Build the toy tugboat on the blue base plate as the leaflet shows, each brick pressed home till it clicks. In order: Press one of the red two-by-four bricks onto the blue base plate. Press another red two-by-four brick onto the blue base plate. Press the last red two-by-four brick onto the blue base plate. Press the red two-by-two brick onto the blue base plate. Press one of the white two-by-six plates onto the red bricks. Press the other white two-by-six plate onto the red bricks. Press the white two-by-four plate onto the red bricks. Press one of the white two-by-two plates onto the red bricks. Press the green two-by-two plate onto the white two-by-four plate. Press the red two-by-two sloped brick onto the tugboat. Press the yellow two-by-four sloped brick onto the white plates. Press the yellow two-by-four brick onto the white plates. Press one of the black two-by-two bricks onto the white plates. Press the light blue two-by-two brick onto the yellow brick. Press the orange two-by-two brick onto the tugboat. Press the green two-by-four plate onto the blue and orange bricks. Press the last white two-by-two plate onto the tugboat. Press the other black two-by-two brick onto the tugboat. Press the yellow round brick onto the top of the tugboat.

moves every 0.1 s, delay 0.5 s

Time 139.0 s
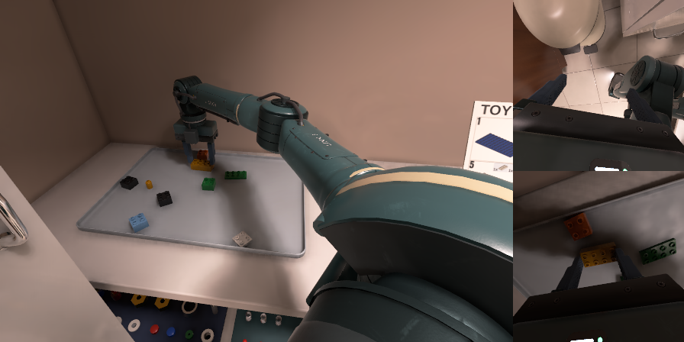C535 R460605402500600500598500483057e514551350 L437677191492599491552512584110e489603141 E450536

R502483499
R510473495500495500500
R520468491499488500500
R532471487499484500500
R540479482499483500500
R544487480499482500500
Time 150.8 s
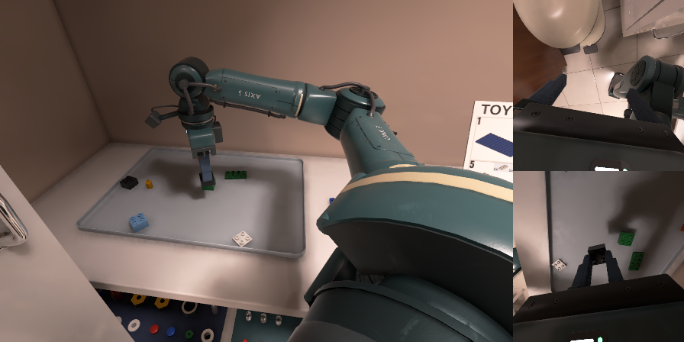C535 R476587361500600500471500596024e549547352 L437677191492599491552512584110e489603141 E450536

R555500495499508500500
R555500495499508500500e542498461
R555500495500508499500e538500459
R555501494500508499500e535502456
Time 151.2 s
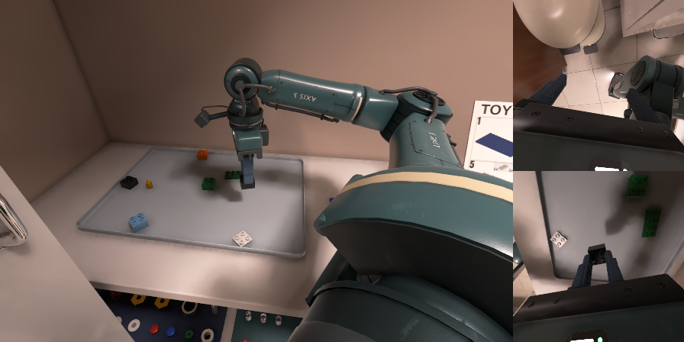C535 R499587359499600500482500598024e572546344 L437677191492599491552512584110e489603141 E450536

R554501495500508500500e530502455
R554503495500508500500
R554505496500508499500
R548507496500508499500
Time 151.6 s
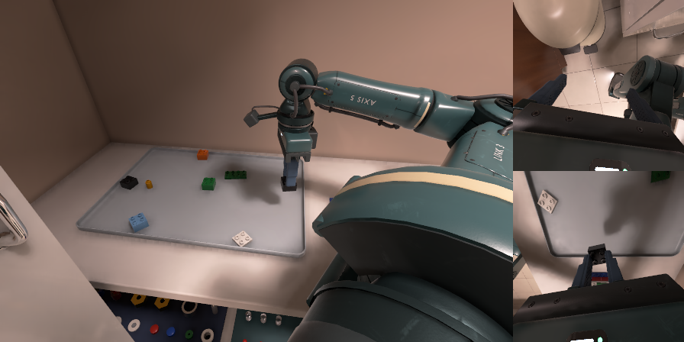C535 R524587357499600500494500600024e592544328 L437677191492599491552512584110e489602141 E450536

R539509496500506500500
R522506498500503500500
hold
hold
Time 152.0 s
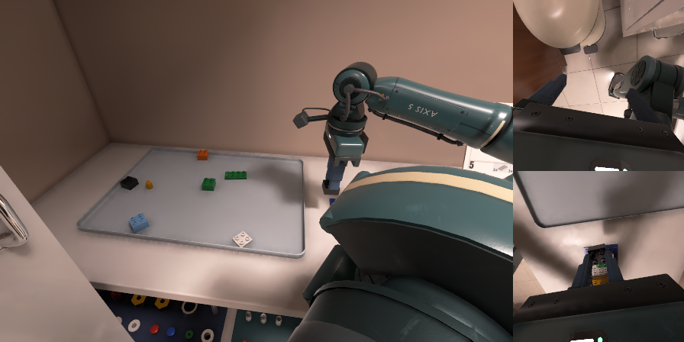C535 R544588355499600500505500600024e606546309 L437677191492599491552512584110e489603141 E450536

hold
R499501499500501500500e501504499
R498503498500502500500
R499506498
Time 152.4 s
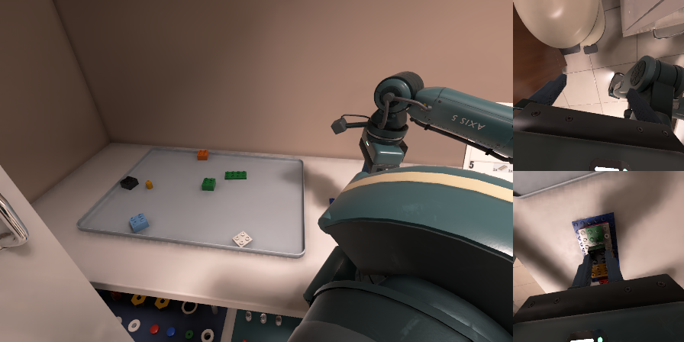C535 R564591353499600500515500599024e611545295 L437677191492599491552512584110e489603141 E450536

R500510499
R501510500
R501509500
R501507500
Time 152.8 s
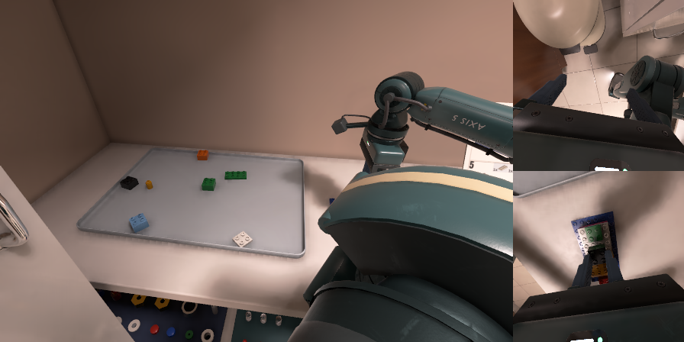C535 R564591353500600500516500599024e611546295 L437677191492599491552512584110e489603141 E450536

R500506500
hold
R500501499
R500500500
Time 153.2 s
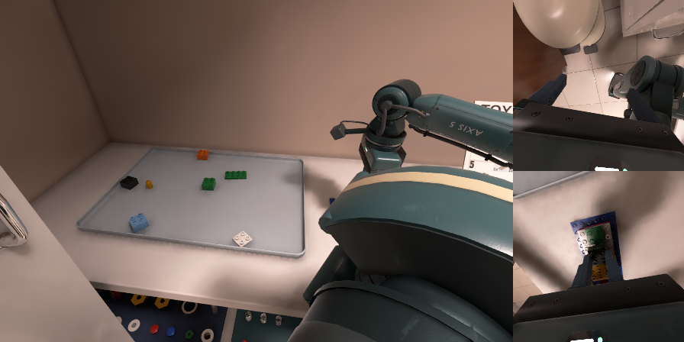C535 R564595353500600500517500599024e611546295 L437677191492599491552512584110e489603141 E450536

R500501501
R500503501
R500506500
R500508500
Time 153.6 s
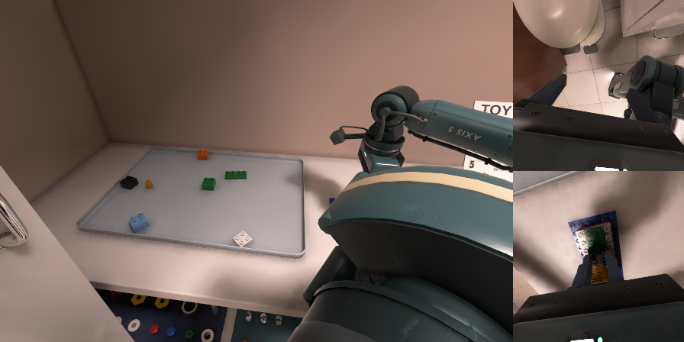C535 R564597353500600500517500599024e611546294 L437677191492599491552512584110e489603141 E450536

R501510500
R501511499
R501513499
R501514499
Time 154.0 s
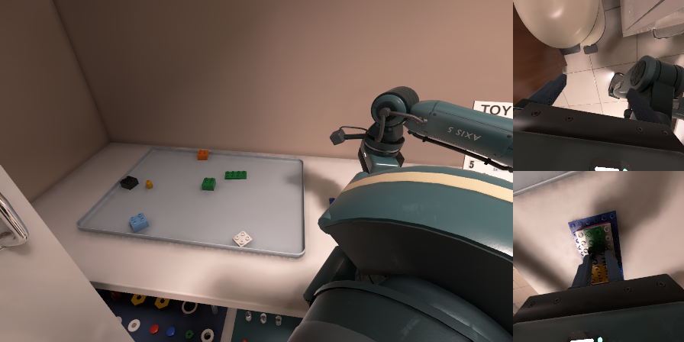C535 R564598353500600500517500599024e611546294 L437677192492599491552512584110e489603141 E450536

hold
hold
R500507500e500505500
R500501500499500500510
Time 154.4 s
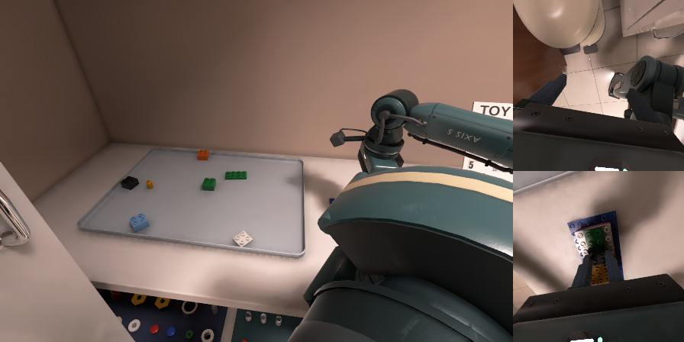C535 R564598353500600501517499599024e611546295 L437677192492599491552512584110e490603141 E450536

R499500500499500500506
hold
hold
R500499500
R500491500
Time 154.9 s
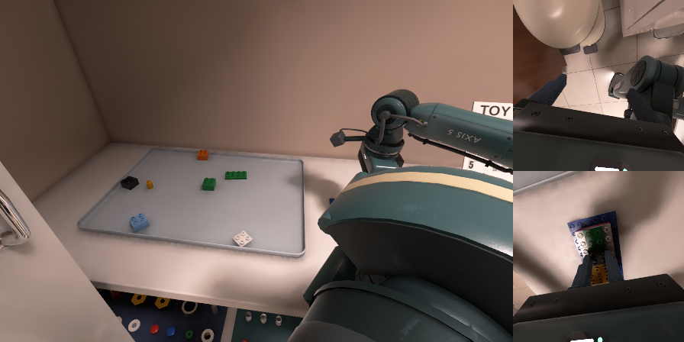C535 R564598353500600501517499599024e611546294 L437677192492599491552512584110e489603141 E450536

R497484500500501500500
R481485498500503500500
R463491498500505500500
R453496497500506500500e488500535
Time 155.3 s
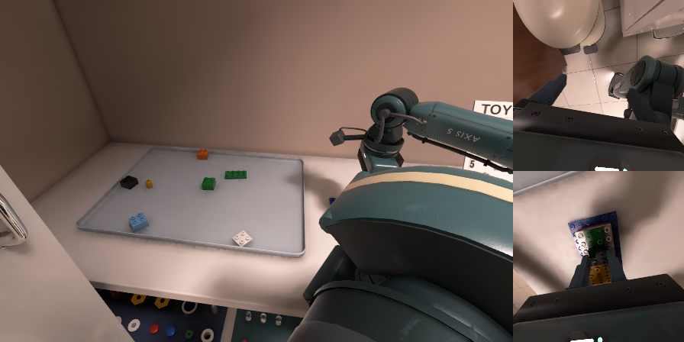C535 R564598353500600500517500599030e611546294 L437677191492599491552512584110e489603141 E450536

R449498497500508500500e484502540
R448499497500508500500
R448500496500508500500
R448500496500508500500
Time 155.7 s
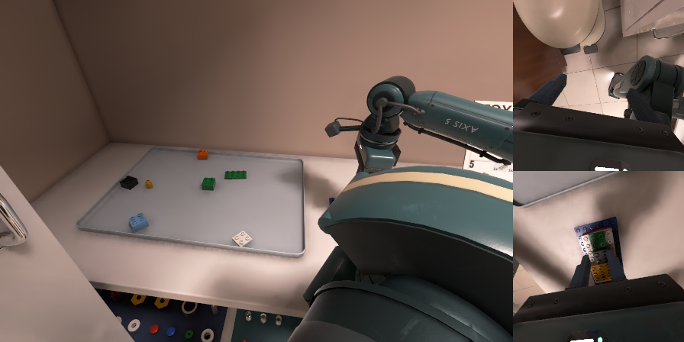C535 R558592352500600501520500598030e610545297 L437677191492599491552512584110e489602141 E450536

R448500497500509500500
R448500497500509500500
R449500497500508501500
R449500497500508501500
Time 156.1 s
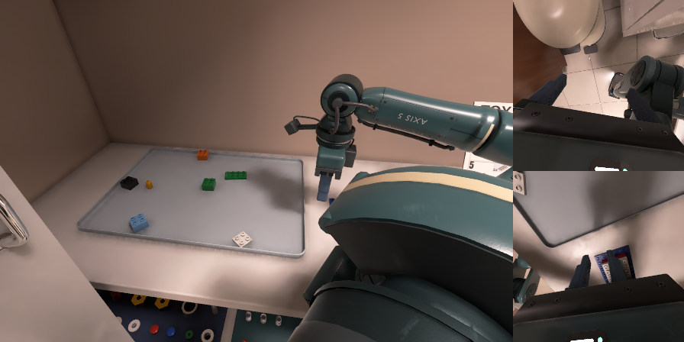C535 R536592351500600500530500595030e603546313 L437677191492599491552512584110e489603141 E450536

R448501497501508500500
R448501497501508500500
R448500496500509501500
R448500496500508501500
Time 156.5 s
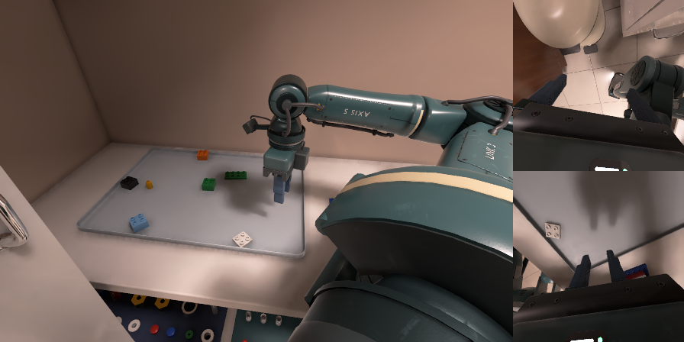C535 R516592349501600500541500591030e589545332 L437677191492599491552512584110e489603141 E450536

R448500497500508500500e448499515
R448501497500508500500e448497511
R449501497501508501500
R449502497501508501500
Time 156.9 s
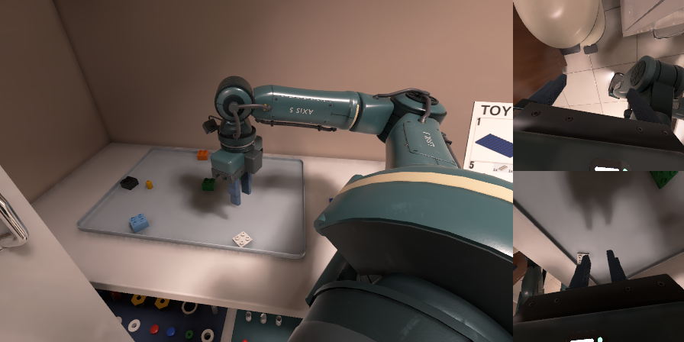C535 R491592348500600500553500585030e568547346 L437677191492599491552512584110e489603141 E450536

R448503497500508500500
R448507496500508500500
R451511496500508501500
R458515497500507501500
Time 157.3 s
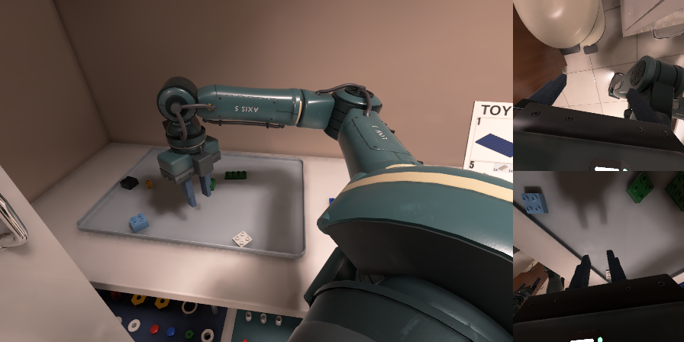C535 R468592346500600500563500578030e545547352 L437677191492599491552512584110e489602141 E450536

R467517499501506500500
R482512500
hold
R500500500500500501500
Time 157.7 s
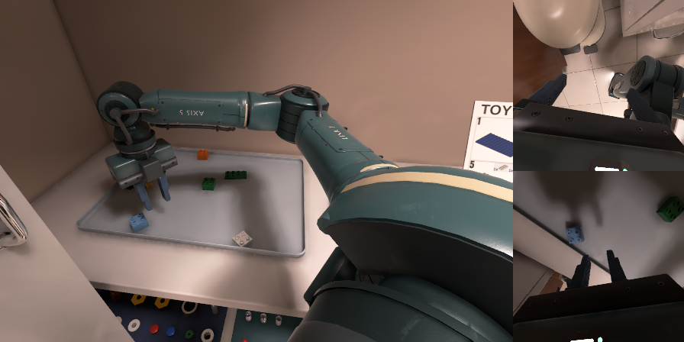C535 R448593344501600500571500570030e522547352 L437677191492599491552512584110e489603141 E450536

hold
R500501500
R501506500
R501510500500501500500
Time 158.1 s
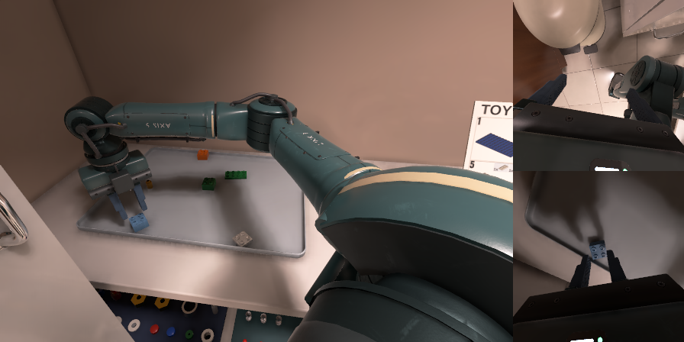C535 R434599343501600500577499564030e509549348 L437677191492599491552512584110e489603141 E450536

R500512500
R500510500
R500507500
R500504500
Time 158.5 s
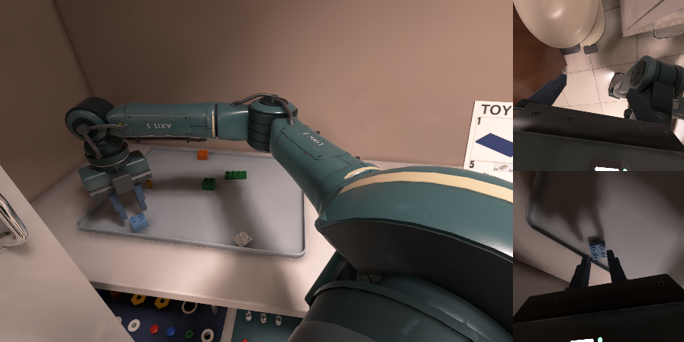C535 R434599343500600500577500564030e509550348 L437677191492599491552512584110e489603141 E450536

hold
hold
R500500500500500500483
hold
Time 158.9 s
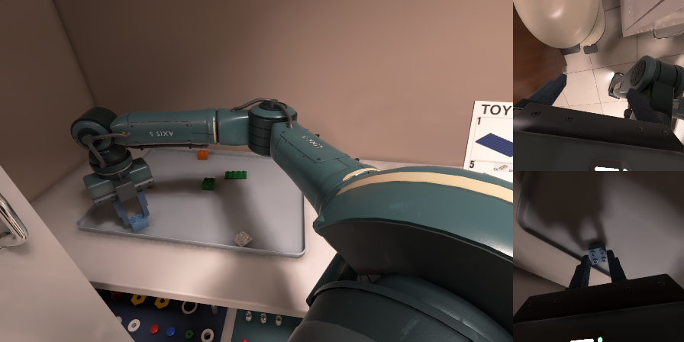C535 R434604343500600500578500563030e509552348 L437677191492599491552512584110e489603141 E450536

hold
hold
hold
hold
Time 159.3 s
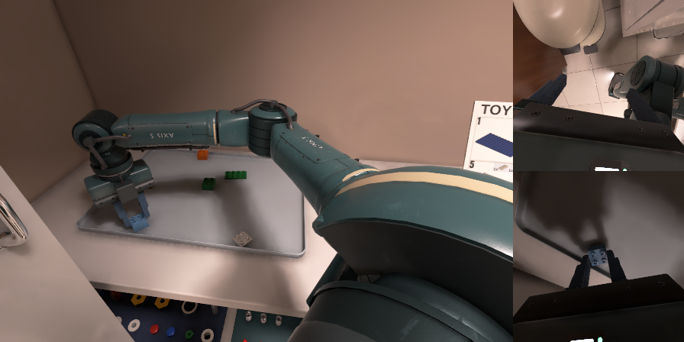C535 R434605343500600500578500563030e509552348 L437677191492599491552512584110e489603141 E450536

R500492500
R502483500
R511472501500498500500
R522467501500495500500
R535471502500493500500
R545479503499493500500
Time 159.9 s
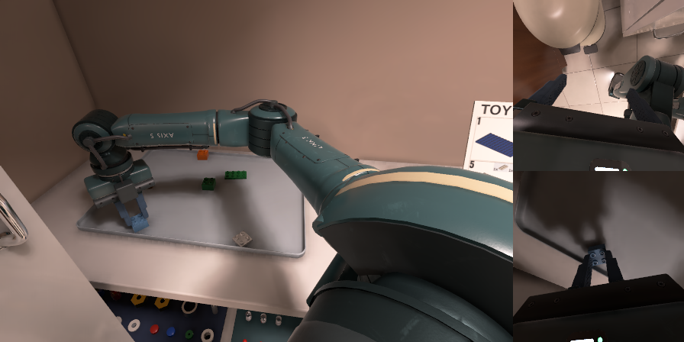C535 R434605343500600500578500563024e509552348 L437677191492599491552512584110e489603141 E450536

R550487503499493500500
R552492502500492499500
R552496503500492499500
R553499503499493499500
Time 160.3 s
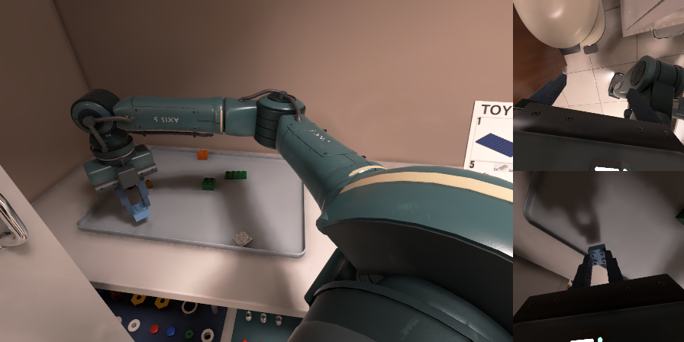C535 R439594344500600500575500566024e514548350 L437677191492599491552512584110e489603141 E450536

R553500503499493499500
R553500502500492500500
R552500502500492500500
R552500503499492499500
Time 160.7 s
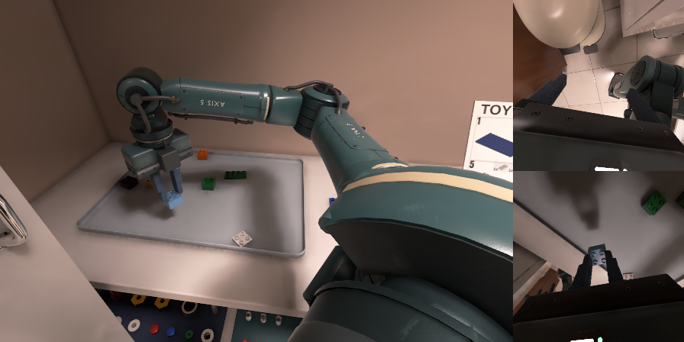C535 R460588345499600501567500574024e534546353 L437677191492599491552512584110e489603141 E450536

R552500503499492499500
R552500503500493500500
R552500503500493500500
R552500502500492499500
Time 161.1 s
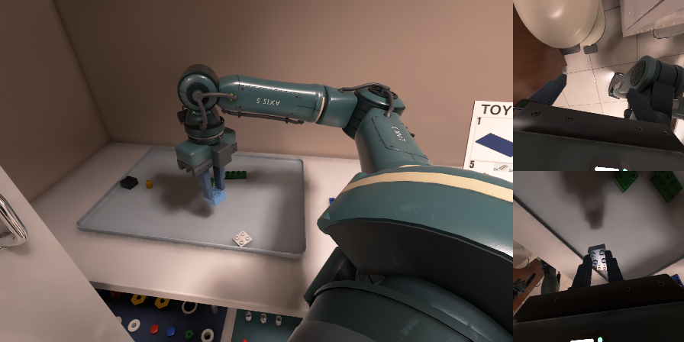C535 R482587346499600500559500581024e557546350 L437677191492599491552512584110e489603141 E450536

R552500502500492499500e541501461
R552500503499493500500e537503459
R552500503499492500500e532504458
R551500503500492500500
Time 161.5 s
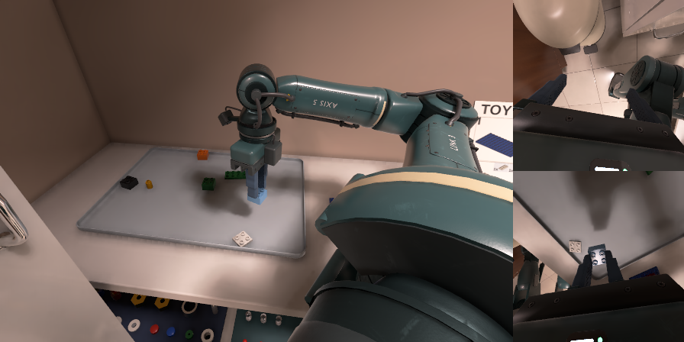C535 R505587348499600500549500587024e579546340 L437677191492599491552512584110e489603141 E450536

R551501503500492499500
R552501503500493499500e520494456
R552502503500492500500e516490457
R551504503500492500500e512497462
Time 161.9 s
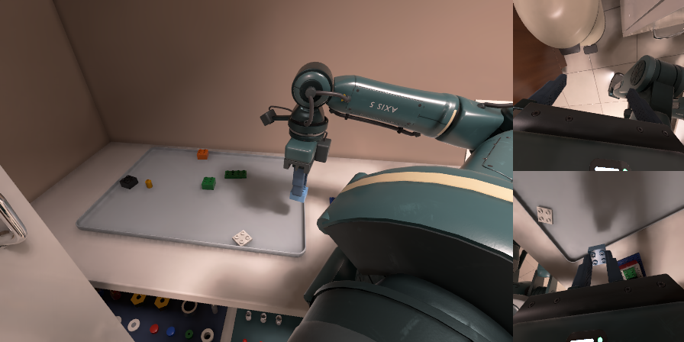C535 R528587349500600500539500592024e597545323 L437677191492599491552512584110e489602141 E450536

R545507502500493500500
R536508502500494499500
R521505501
hold
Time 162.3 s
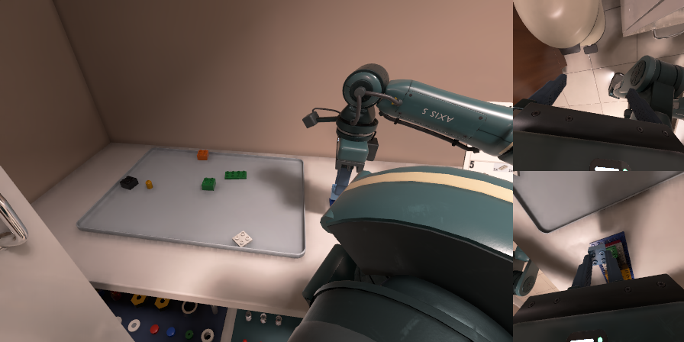C535 R547588350500600500529500596024e608545304 L437677191492599491552512584110e489603141 E450536

R500500500500500500500
hold
hold
R500502500
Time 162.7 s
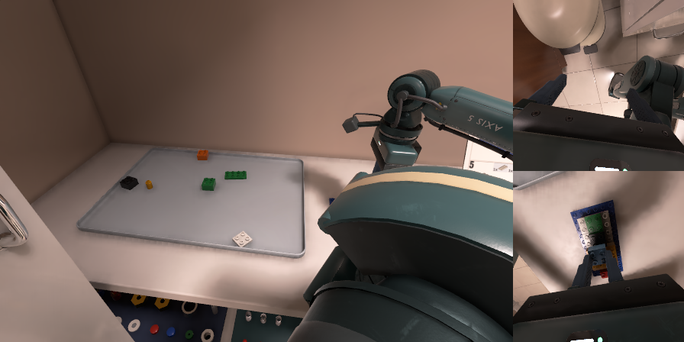C535 R568590351499600500519500598024e612545290 L437677191492599491552512584110e489603141 E450536

R500504500501500500500
R500504500
R499503500
R499502501
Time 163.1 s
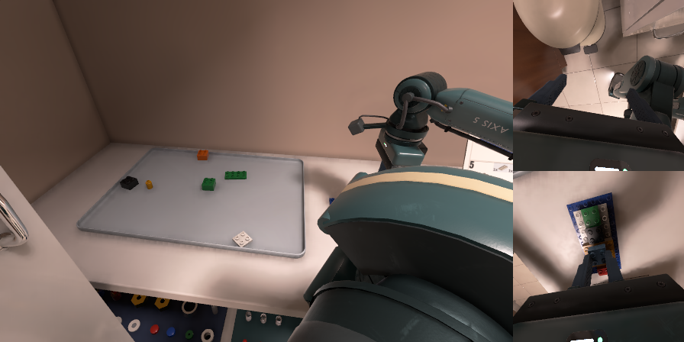C535 R572591351500600500517500599024e612545289 L437677191492599491552512584110e489603141 E450536

R499501501
R500501500
R501501500
R501504500
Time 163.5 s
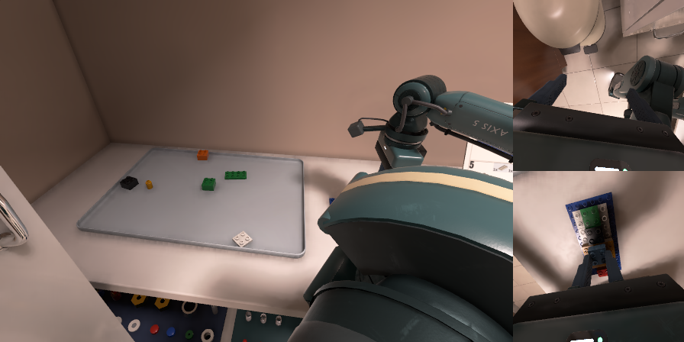C535 R572592351500600501517499599024e612545288 L437677191492599491552512584110e489603141 E450536

R501506500
R501509500
R501511500
R502511500
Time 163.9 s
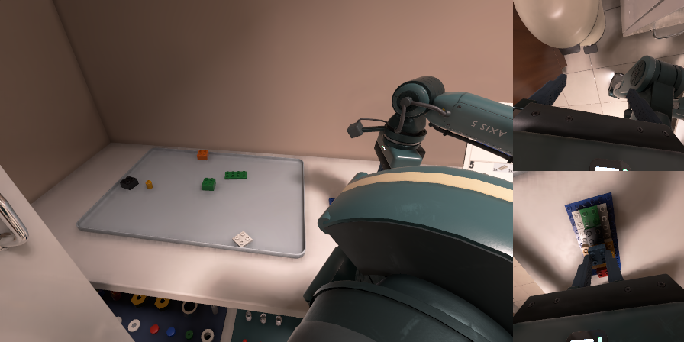C535 R571593352500600501517499599024e612545289 L437677191492599491552512584110e489603141 E450536

R502514499
hold
hold
R501507500
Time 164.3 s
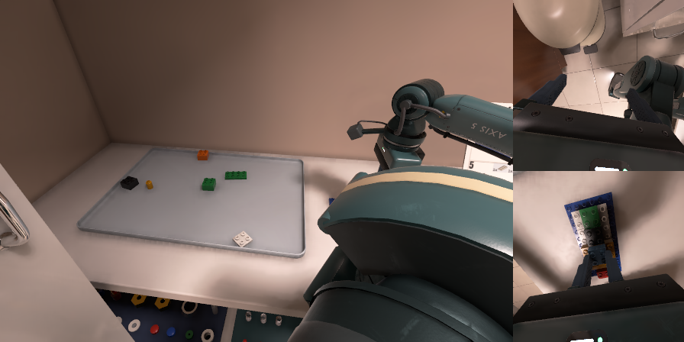C535 R572594352500600501517499599025e612545289 L437677192492599491552512584110e490603141 E450536

R500501500499500500510e500504501
R500500500499500500506
hold
hold
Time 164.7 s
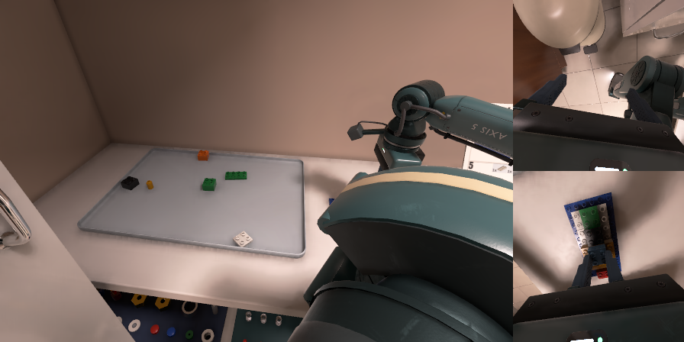C535 R572594352500600502517498599024e613545289 L437678192492599491552512584110e490603141 E450536

R500498500
R500491500
R498484501500499500500
R492485507500494500500
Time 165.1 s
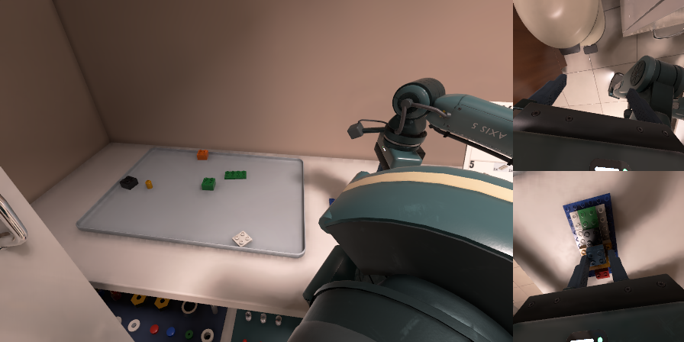C535 R571593352499600501517499599031e612546288 L437677191492599491552512584110e489603141 E450536

R486490514500489500500
R484495517499485500500
R484497516499482500500
R485499516500481500500e492502524
